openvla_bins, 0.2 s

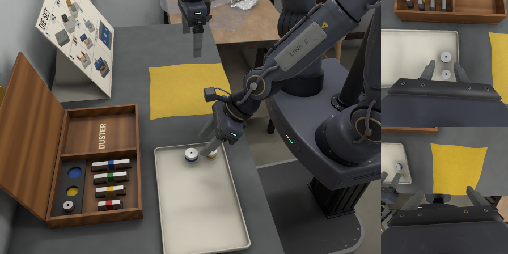R 3 -234 928, 0 70 72, -25 -70 67, 110. L 35 41 872, -54 61 58, -6 -72 70, 48. Base. Camera 725, 1 -70 -72

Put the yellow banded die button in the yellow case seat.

128 128 128 128 128 128 255 140 128 137 128 128 128 111 128 128 128
